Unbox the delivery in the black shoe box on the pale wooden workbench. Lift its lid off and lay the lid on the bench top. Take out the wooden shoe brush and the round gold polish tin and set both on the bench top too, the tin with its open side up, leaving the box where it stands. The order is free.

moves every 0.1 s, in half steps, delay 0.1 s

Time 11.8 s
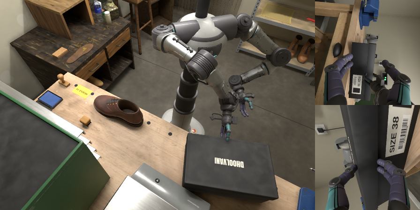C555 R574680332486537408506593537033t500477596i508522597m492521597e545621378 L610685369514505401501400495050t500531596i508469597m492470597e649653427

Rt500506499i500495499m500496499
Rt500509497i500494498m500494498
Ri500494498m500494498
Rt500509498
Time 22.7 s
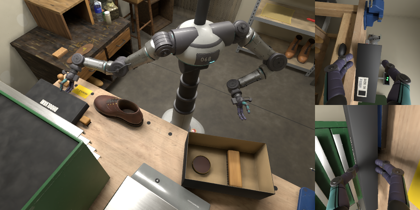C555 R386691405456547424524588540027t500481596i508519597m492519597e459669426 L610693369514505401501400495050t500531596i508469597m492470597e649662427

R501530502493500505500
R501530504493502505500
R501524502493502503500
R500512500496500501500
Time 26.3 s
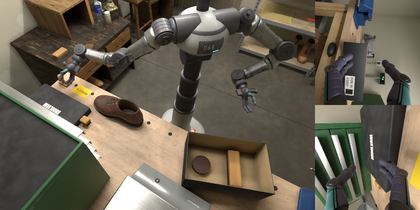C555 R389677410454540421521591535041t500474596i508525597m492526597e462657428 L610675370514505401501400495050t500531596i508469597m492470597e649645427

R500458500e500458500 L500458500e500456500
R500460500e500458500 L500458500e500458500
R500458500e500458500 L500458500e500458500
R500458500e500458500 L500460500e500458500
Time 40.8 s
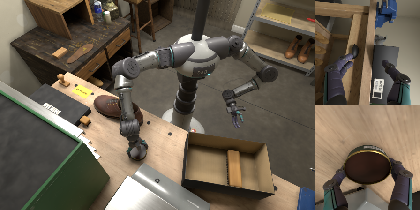C555 R483703329509599485585500552068t500460596i508539597m492539597e474634384 L610713369514505401501400495050t500531596i508469597m492470597e649682427

hold
R500500500t500513501i500490501m500489501
Rt500499500i500500501m500500501
Ri500501500m500501500
hold
Rt500500501i500501500m500501500
Rt500499500
Rt500495500i500504500m500504500
Rt500492500i500507500m500507500
hold
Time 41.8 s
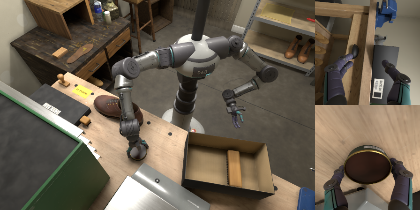C555 R483703329509599485585500552079t500454596i508544597m492544597e474634384 L610713369514505401501400495050t500531596i508469597m492470597e649682427

hold
hold
Rt500501500
R500486500
R500460500
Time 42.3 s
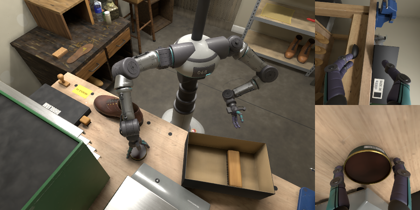C555 R483703329509599485585500552083t500450596i508549597m492549597e474634384 L610713369514505401501400495050t500531596i508469597m492470597e649682427

R500432500
R501414502
R503404501
R504402500
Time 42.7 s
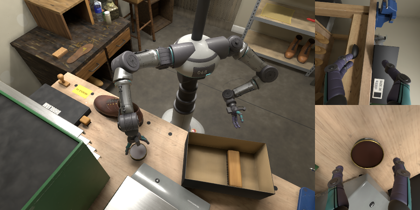C555 R483689329509598485585500552083t500450596i508549597m492549597e474628387 L610713369514505401501400495050t500531596i508469597m492470597e649682427

R523412500
R554432497498502501500
R579456494497504499500
R594480494499504498500
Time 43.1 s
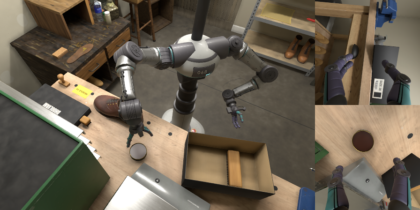C555 R489670329509598485586500552083t500450596i508549597m492549597e478620390 L610713369514505401501400495050t500531596i508469597m492470597e649682427

R599496495499504498500
R600502494499506498500
R600500492499506498500
R600500492499504496500
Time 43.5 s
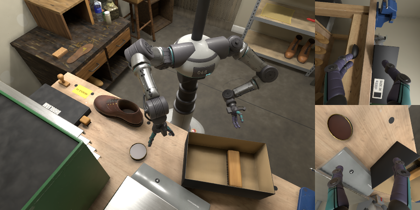C555 R511668327509598484588500548083t500450596i508549597m492549597e490616386 L610713369514505401501400495050t500531596i508469597m492470597e649682427

R599500495497504497500
R599500495497504499500
R600498494499504498500
R600500494499506498500
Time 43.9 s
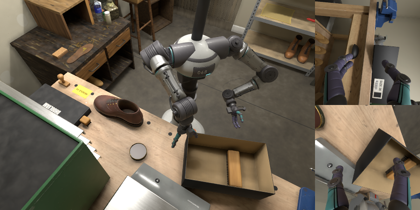C555 R533668326510598482589499545083t500450596i508549597m492549597e504616382 L610713369514505401501400495050t500531596i508469597m492470597e649682427

R598500493497506499500
R598498493497504499500
R598500493499504496500
R598502493499504496500
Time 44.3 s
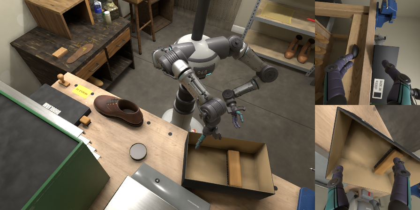C555 R555668324510598480591499542083t500450596i508549597m492549597e521620379 L610713369514505401501400495050t500531596i508469597m492470597e649682427

R575502495499504498500
R534500500
hold
hold
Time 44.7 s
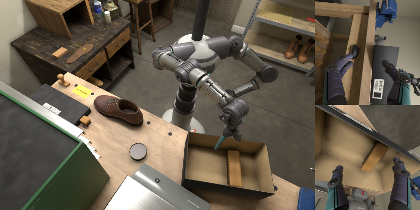C555 R571669323511597480592498539083t500450596i508549597m492549597e534631378 L610714369514505401501400495050t500531596i508469597m492470597e649682427

hold
R500500500
R501502497497502499500
R512512481488508492500
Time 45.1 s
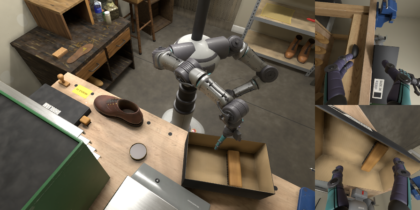C555 R571669323511597480592497539083t500450596i508549597m492549597e534630378 L610713369514505401501400495050t500531596i508469597m492470597e649682427

R523524464477514485500
R526530456474518482500
R525532454474518482500
R526532456474518482500
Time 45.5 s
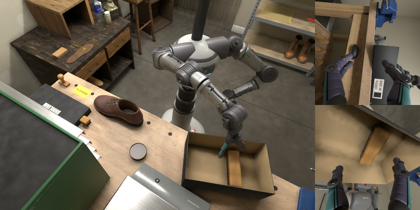C555 R575674315519591463595492529083t500450596i508549597m492549597e535633377 L610713369514505401501400495050t500531596i508469597m492470597e649682427

R525534459474518482500
R521548464477514485500
R515564473485510489500
R510566486491506493500
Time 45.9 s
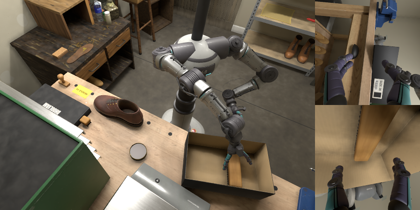C555 R580684306524580445597485520083t500450596i508549597m492549597e539641376 L610713369514505401501400495050t500531596i508469597m492470597e649682427

R503558497
R500544500
R500532500
R498518501
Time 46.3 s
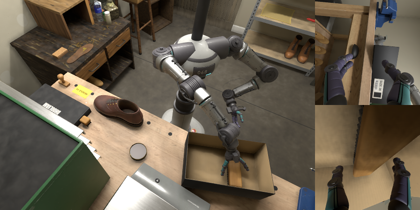C555 R581695305524578442597484519083t500450596i508549597m492549597e540650375 L610713369514505401501400495050t500531596i508469597m492470597e649682427

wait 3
Rt500503500i500497500m500497500
Rt500505500i500495500m500495500
Rm500495500
Rt500504500i500496500m500496500
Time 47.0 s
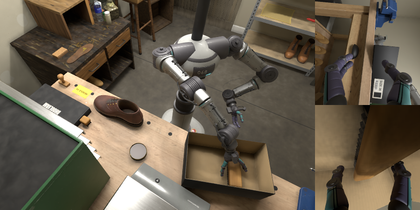C555 R581697305524578442597484519082t500453596i508546597m492546597e540651375 L610713369514505401501400495050t500531596i508469597m492470597e649682427

Rt500503500i500496500m500496500
Rt500503500i500496500m500496500
Rt500503500i500496500m500496500
Rt500503500i500496500m500496500
Ri500496500m500496500
Rt500503500i500496500m500496500
Ri500496500m500496500
Rt500503500i500496500m500496500
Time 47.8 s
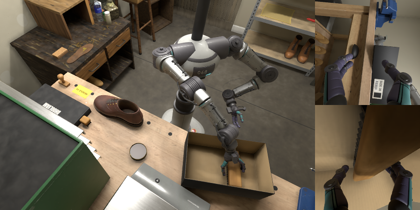C555 R581697305524578442597484519063t500462597i508536597m492536597e540651375 L610713369514505401501400495050t500531596i508469597m492470597e649682427

Rt500503500i500496500m500496500
Rt500503500i500496500m500496500
Rt500503500i500495500m500496500
Rt500503500m500496500
Rt500503500i500495500m500495500
Rt500504500i500501500m500495500
Rt500499500m500495500
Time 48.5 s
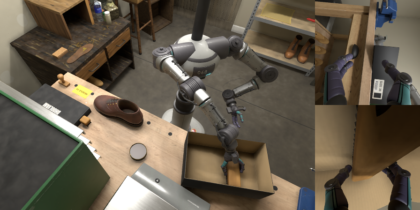C555 R581697305524578442597484519051t500466597i508530597m492528597e540651375 L610713369514505401501400495050t500531596i508469597m492470597e649682427

Rt500501500i500499500m500499500
Rt500510499i500491499m500493499
Rt500521497i500484498m500487498
Rt500525495i500482497m500482496
